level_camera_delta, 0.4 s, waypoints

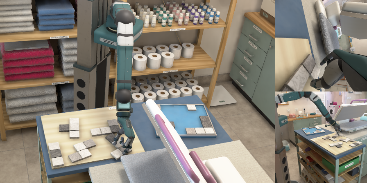R 34 1195 1260, -38 88 -30, 61 0 -79, 36, tips 15 11 125, 15 82 125, 7 43 74. Base. Camera 2099, 6 57 82, 100 -10 0

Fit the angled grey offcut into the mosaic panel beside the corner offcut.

R499498513518549461501t500499500i500500500m500500500 B500500500
